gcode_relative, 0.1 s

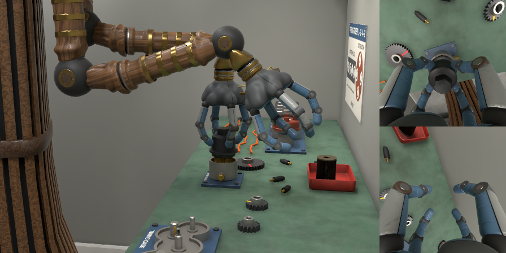R 636 -465 216, 60 -24 -76, 0 -95 30, 79, tips 0 -49 179, 50 0 178, 0 49 179, -50 0 179. L 513 -161 131, 0 0 -100, 16 -99 0, 63, tips 0 41 178, 42 0 178, 0 -42 178, -41 1 178. Base. Camera 174 -1655 500, 15 97 -21, 99 -16 0

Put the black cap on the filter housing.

T1 G91 G1 X0.0 Y0.0 Z0.0 A0.0 B0.0 C0.0 S78.8
T2 G91 G1 X0.4 Y0.8 Z-2.2 A0.0 B0.0 C0.0 S48.9
